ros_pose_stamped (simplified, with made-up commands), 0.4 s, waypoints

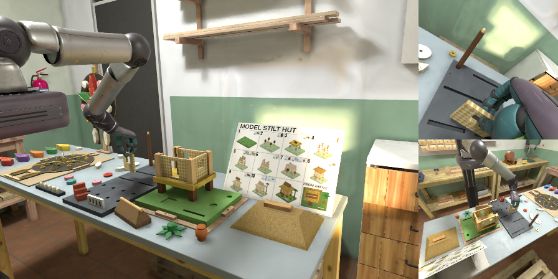R 571 231 121, 7 -2 -100, 97 -25 7, 4, tips 15 36 124, 23 55 125, 6 55 125, -9 41 58, -21 41 53. Base. Camera -244 -718 455, 82 53 -23, 54 -84 -4
pose: {position: {x: 0.5707, y: 0.2306, z: 0.1209}, orientation: {x: 0.789, y: 0.613, z: 0.021, w: 0.028}}
gripper: {position: 0.0040}
thumb: {thumb_x: 0.0154, thumb_y: 0.0364, thumb_z: 0.1241}
index: {index_x: 0.0232, index_y: 0.0554, index_z: 0.1254}
middle: {middle_x: 0.0063, middle_y: 0.0554, middle_z: 0.1250}
ring: {ring_x: -0.0094, ring_y: 0.0411, ring_z: 0.0577}
little: {little_x: -0.0214, little_y: 0.0405, little_z: 0.0528}
base: {forward: 0.0000, left: 0.0000, turn_left: 0.000}

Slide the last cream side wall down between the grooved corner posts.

pose: {position: {x: 0.5697, y: 0.1725, z: 0.1679}, orientation: {x: 0.884, y: 0.466, z: 0.012, w: 0.031}}
gripper: {position: 0.0000}
thumb: {thumb_x: 0.0164, thumb_y: 0.0474, thumb_z: 0.1211}
index: {index_x: 0.0226, index_y: 0.0501, index_z: 0.1236}
middle: {middle_x: 0.0060, middle_y: 0.0503, middle_z: 0.1227}
ring: {ring_x: -0.0100, ring_y: 0.0417, ring_z: 0.0565}
little: {little_x: -0.0214, little_y: 0.0414, little_z: 0.0509}
base: {forward: -0.0005, left: 0.0001, turn_left: 0.000}
